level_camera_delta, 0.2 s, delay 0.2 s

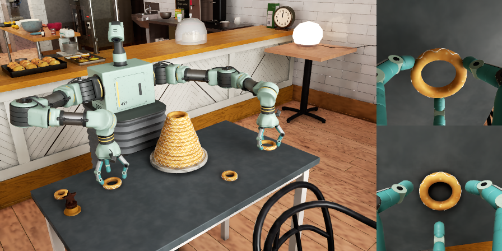R -327 715 1179, 0 100 0, -100 0 8, 84, tips 0 -50 146, 43 25 146, -44 25 146. L 334 697 1390, 5 100 -1, 97 -5 -25, 78, tips 0 46 146, 41 -23 146, -41 -23 146. Base. Camera 759, -1 40 92, 100 3 0

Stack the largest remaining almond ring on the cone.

R500500500500500500501t500499500i500500500m500500500 L410436497500500500485t500490498i485508497m515508497 B500500500
